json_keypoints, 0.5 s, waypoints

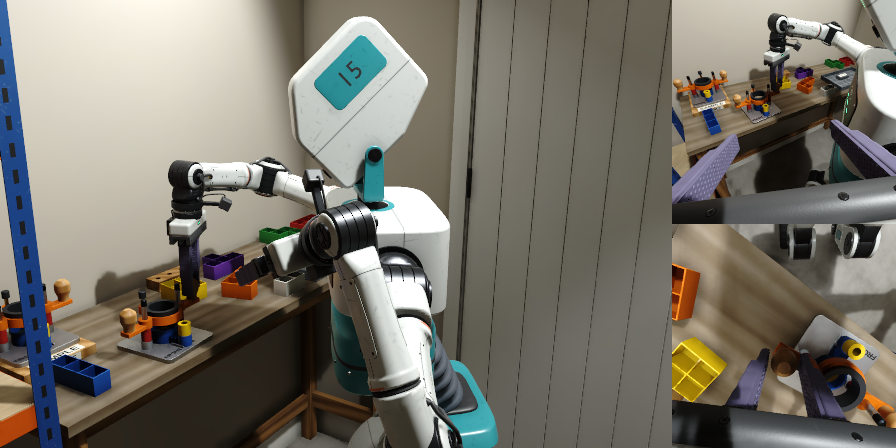R 445 -216 938, 2 1 -100, 17 99 1, 41. L 236 232 1148, 32 -83 -46, -89 -43 16, 128. Base. Camera 234 1264 1515, -8 -96 -28, -100 8 0
{"right": {"points": [443.1, -216.7, 1058.0, 439.7, -246.2, 937.8, 450.2, -185.9, 938.3]}, "left": {"points": [198.2, 331.3, 1203.2, 170.3, 200.0, 1160.1, 301.8, 263.5, 1135.7]}, "base": [0.0, 0.0, 0.000]}

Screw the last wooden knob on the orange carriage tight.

{"right": {"points": [443.1, -216.3, 1058.1, 434.0, -238.2, 937.9, 456.1, -194.2, 938.3]}, "left": {"points": [198.2, 331.3, 1203.2, 170.3, 200.0, 1160.1, 301.8, 263.4, 1135.7]}, "base": [0.0, -0.1, 0.000]}
